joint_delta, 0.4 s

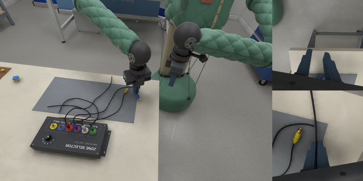R joints 103 75 -117 117 86 -76 24, 631 -469 25, -1 -1 -100, -30 95 0, 2. L joints 76 -3 -77 89 -106 103 157, 649 -316 106, 0 1 -100, 93 -37 0, 26. Torso joints 578. Camera 1092 -519 556, -65 7 -75, 5 100 5

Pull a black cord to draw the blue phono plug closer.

R488492500491496514506498
